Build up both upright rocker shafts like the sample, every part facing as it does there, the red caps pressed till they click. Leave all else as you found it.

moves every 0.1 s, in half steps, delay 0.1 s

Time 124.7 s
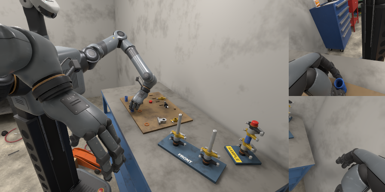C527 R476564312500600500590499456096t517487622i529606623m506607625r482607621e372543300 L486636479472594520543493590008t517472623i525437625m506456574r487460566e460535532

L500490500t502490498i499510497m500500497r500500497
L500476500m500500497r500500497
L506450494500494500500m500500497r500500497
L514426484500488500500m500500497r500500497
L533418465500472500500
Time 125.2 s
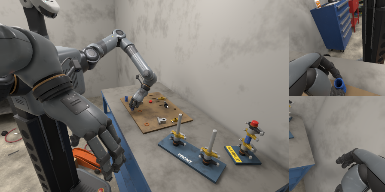C527 R476564312500600500590499456096t517487622i529606623m506607625r482607621e372543300 L487631479472594520541493591007t516471623i525438625m506456569r487460561e457532532

L555426443500454500500m500500497r500499497
L573436427500440500500
L582444416498432502500
L584448414498428500500m500499498r500499499
L582450412500426500500
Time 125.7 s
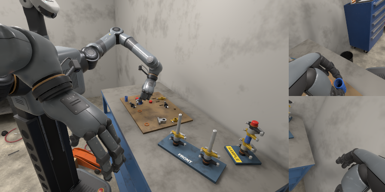C527 R476564312500600500590499456096t517487622i529606623m506607625r482607621e372543300 L502612463466594506498493600007t516471623i525438625m506456565r487459557e456529532

L580448412500426500500
L580448413498426498500
L580450411500426498500e536510483
L580450411500428500500
L580450407498428498500
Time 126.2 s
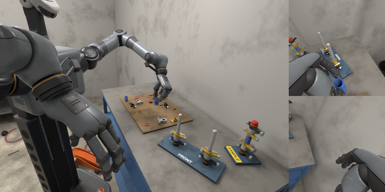C527 R476564312501600499590499456096t517487622i529606623m506607625r482607621e372542300 L524598438469594484435491576008t516471623i525438625m506455564r487458557e463532529

L578458407500424498500
L580464405500424498500
L580472403500424498500
L580482401502424498500
L580488401502422498500
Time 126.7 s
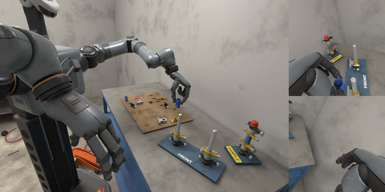C527 R476564312501600499590499456096t517487622i529606623m506607625r482607621e372542300 L546586413486594468402491517008t516471623i525438625m506455564r487458557e483541513

L578494401502424496500e565522347
L574502403502426496500e545512337
L561504421502440498500t504490498r500499500e523504354
L543504443502456498500e508508384
L525500470502474498500e499504432
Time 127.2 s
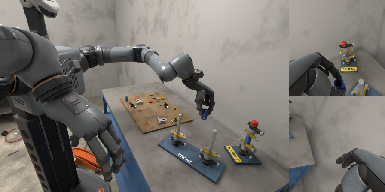C527 R476564312500600499590499456096t517487622i529606623m506607625r482607621e372542300 L566584387509594467412492453008t516471623i525438625m506455564r486458557e498546474

R500498504
L502500502
L500502502500500498500
hold
hold
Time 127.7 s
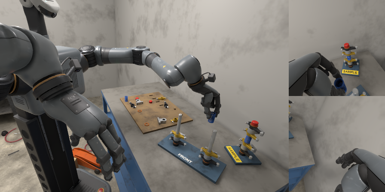C527 R476564312500600499590499456096t517487622i529606623m506607625r482607621e372542300 L570584384514594469418493443008t517471624i525438625m506455564r486457557e498547465

R498500498 L500502488
L503504472
L505506464
L505506464
L506508476
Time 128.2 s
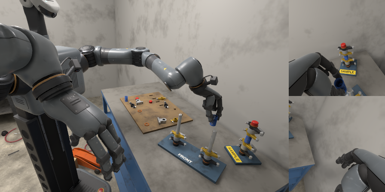C527 R476564312500600499590499456096t517487622i529606623m506607625r482607621e372542300 L571585379514594469418493443008t517471624i525438625m506455564r486457557e498547459

L506510490
L506514502
L504514506
R500500502 L504514504
L506514504
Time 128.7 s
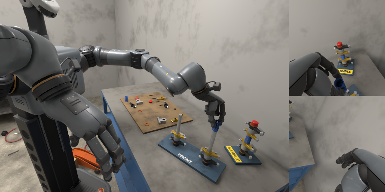C527 R476564312500600499590499456096t517487622i529606623m506607625r482607621e372542300 L572589376514594469418493443008t517471624i525438625m506455564r486457557e497549455

L502514502t501490497
L498512500
L498510500
hold
hold
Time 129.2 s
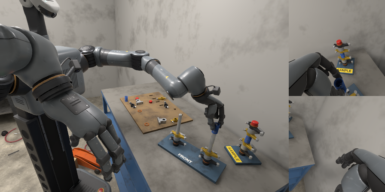C527 R476564312500600500590499456096t517487622i529606623m506607625r482607621e372542300 L573592376514594469418493443007t516470623i525438625m506455564r486457557e497551456

hold
hold
hold
L500496500
hold
hold
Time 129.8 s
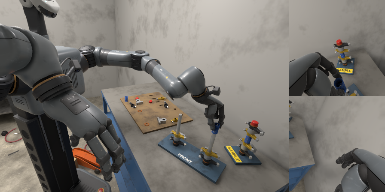C527 R476564312500600500590499456096t517487622i529606623m506607625r482607621e372542300 L573592376514594469418493443007t516470623i525438625m506455564r486457557e497551456

L498504500
L498522500
L500542502
L500560502e500524500
L500572500t504491498e498524498
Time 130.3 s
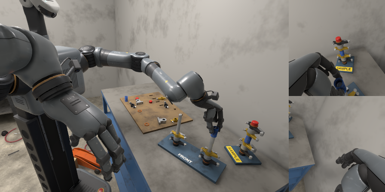C527 R476564312500600500590499456096t517487622i529606623m506607625r482607621e372542300 L573598376514594469418493443007t516470623i525438625m506455564r486457557e497553456

L498576500
L498572500
L500554500
L498536502
L498516500
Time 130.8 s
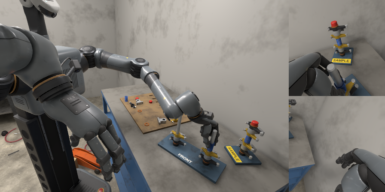C527 R476564312500600500590499456096t517487622i529606623m506607625r482607621e372542300 L573616376514594469418493443008t517471623i525438625m506455564r486457557e496561454

hold
L500500500
hold
Lt501492498i499507498
L500502500t501497499i500503499
Lt500501500i500499500
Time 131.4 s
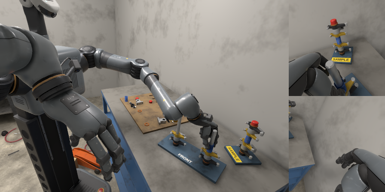C527 R476564312500600500590499456096t517487622i529606623m506607625r482607621e372542300 L573617376514594469418493443008t517471623i525438625m506455564r486457557e496562454

L500504502t500501500i500499500
Lt500502500i500498500
Lt500503500i500498500
L500494500t500506500i500494500m500500502r500501501
L500472500i501494500m500501505r500501505
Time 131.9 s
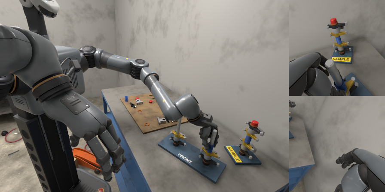C527 R476564312500600500590499456096t517487622i529606623m506607625r482607621e372542300 L573618376514594469418493443012t517473623i525435625m506455564r486457557e496562454

L500444500t500504500m500500506r500501505
L500414500m500500506r500501505e506458506
L498394502i500499500m500500506r500501505e506446508
L496398506500502502500r500501504
L490420514500508502500r500501503
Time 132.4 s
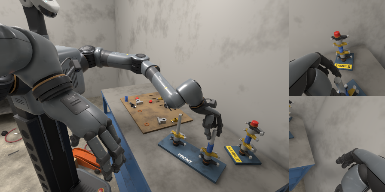C527 R476564312500600500590499456096t517487622i529606623m506607625r482607621e372542300 L573600376514594469418493443020t517479623i526429625m506456572r487459564e497554456

L475444542500520500500m500500501
L455468575500532500500
L440484601498544500500e489482662
R500498506 L432492611498550500500
L428496613500552502500
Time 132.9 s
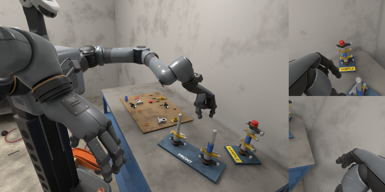C527 R476564312500600500590500456096t517487622i529606623m506607625r482607621e372542300 L563587391507594466407493463020t517479623i526429625m506456574r487460566e497547481

L428498609500552502500
R498500496 L428498607500552500500
L426502609500552500500
L426508611500552502500
L430514609500552502500
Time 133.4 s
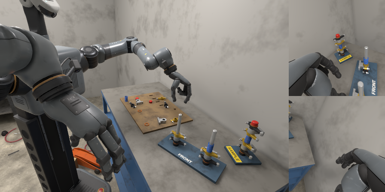C527 R476564312500600500590500456096t517487622i529606623m506607625r482607621e372542300 L544587421491594467401494510020t517479623i526428625m506456574r487460566e478539520

L430524609500552500500
L432530607500552500500
L434538605500550502500
L434544603500548502500e428478519
L434546603500548500500e438492517
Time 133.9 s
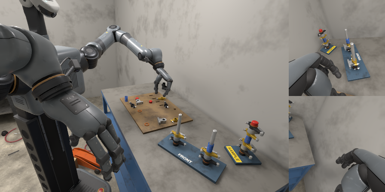C527 R476564312500600500590499456096t517487622i529606623m506607625r482607621e372542300 L524594450477594476416493554020t517479623i526428625m506456574r487460566e450525533

L432546603500550500500
L432548603500548502500
R500500500 L432548603500548502500
L432548603500550502500
L430548603500550500500
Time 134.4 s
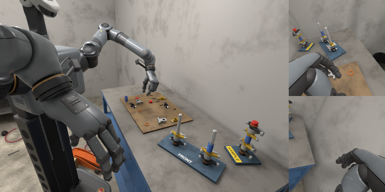C527 R476564312500600500590499456096t517487622i529606623m506607625r482607621e372542300 L506606478469594488448494585020t517479623i526428625m506456574r487460566e436524537

L430550601502550500500
L430548601502548502500
L432546599502546502500
L436544591502544502500
L449534571502534502500
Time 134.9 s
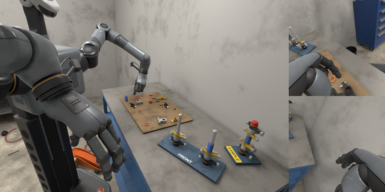C527 R476564312500600500590499456096t517487622i529606623m506607625r482607621e372542300 L487619505467594502490494599020t517479623i526428625m506456574r487460566e432524537

L467524549502524502500
L482512526
L494504510
hold
hold
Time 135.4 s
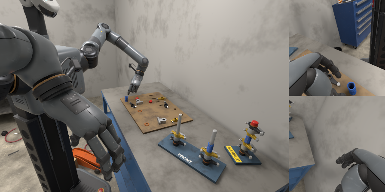C527 R476564312500600500590499456096t517487622i529606623m506607625r482607621e372542300 L479624516467594509509494599020t517479623i526428625m506456574r487460566e432524537

hold
hold
L500502500
hold
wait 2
L486516498
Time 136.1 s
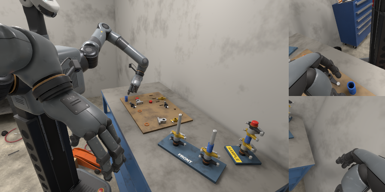C527 R476564312500600500590499456096t517487622i529606623m506607625r482607621e372542300 L479624516467594509509494599020t517479623i526428625m506456574r487460566e433524537

L472534497
L468544497
L474542498500502498500
L484538500
L496530500500500500500
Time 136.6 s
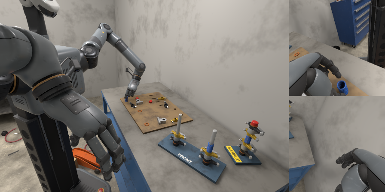C527 R476564312500600500590499456096t517487622i529606623m506607625r482607621e372542300 L473634516467594509510494599020t517479623i526428625m506456574r487460566e434524537

L500516500
L500506500
hold
hold
Lt500498500i500503500
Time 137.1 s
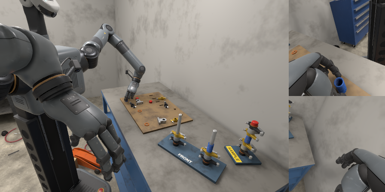C527 R476564312500600500590499456096t517487622i529606623m506607625r482607621e372542300 L473637516467594509509494599020t517479623i526428625m506456574r487460566e437525537

Lt500495500i500505500
hold
Lt500496500i500505500
Lt500497500i500505500
Lt500497500i500505500
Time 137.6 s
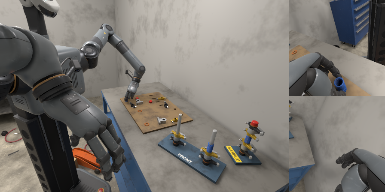C527 R476564312500600500590499456096t517487622i529606623m506607625r482607621e372542300 L473637516467594509509494599012t517474623i525435625m506456574r487460566e437525537

Lt500497500i500505500
Lt500501500i500501500
Lt500496499i499505498
Lt501492498i500508497m500500497r500500497
L500498500t501489498i499509497
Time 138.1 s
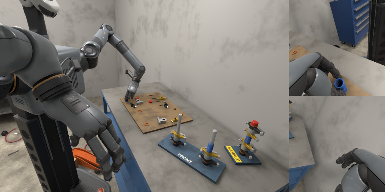C527 R476564312500600500590499456096t517487622i529606623m506607625r482607621e372542300 L473637516467594509509494599009t517473623i525439625m506456574r487460566e437525537

L500484500m500500497r500500497
L500466498t502490498i499509497m500500497r500500497
L508444488500496500500i499510497m500500497r500500497e458490501
L518426474500490500500m500500497r500500497
L537426449500478500500
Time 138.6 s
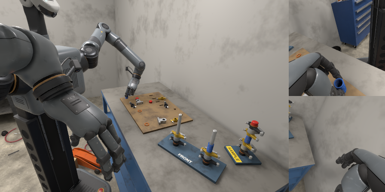C527 R476564312500600500590499456096t517487622i529606623m506607625r482607621e372542300 L474628514467594508507493600008t516471623i525439625m506456569r487460561e431524537

L557440427498466500500m500500497r500499497
L570452411498460500500
L574462405498458502500
L576464401498456500500m500500497r500499499
L574464399500454500500
